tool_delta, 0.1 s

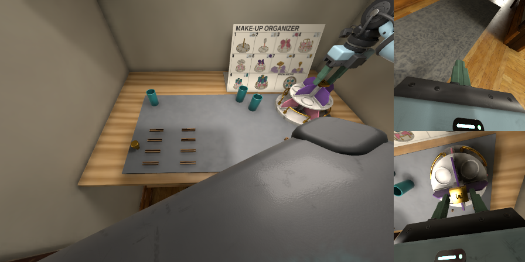R 501 318 452, 0 100 0, 100 0 7, 48. L -124 900 -437, 34 57 -74, -91 0 -42, 0. Base. Head -25 56. Camera 1289, 0 83 56, 100 0 0

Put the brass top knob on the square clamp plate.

R498494470500501498500 L500500500500500500501
